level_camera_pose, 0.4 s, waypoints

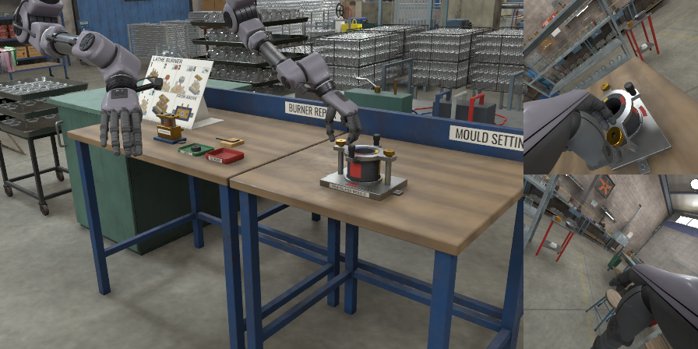R -276 310 1050, 5 95 -29, 21 -30 -93, 96, tips 15 -12 123, 26 105 124, 5 106 125, -16 106 122, -40 102 103. L 214 424 1480, -2 100 0, -83 -2 55, 38, tips 15 -20 124, 23 -73 126, 5 -73 125, -11 -40 66, -27 -38 59. Base. Camera 552, -1 33 94, 100 4 0
R431578513505595471521470407096t500500500i500500500m500500500r500500500l500500500 L554606620498600500417498555038t500500500i500500500m500500500r500500500l500500500 B500500500

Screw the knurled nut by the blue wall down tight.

L554606620500600500403500474037i501499500m500501500
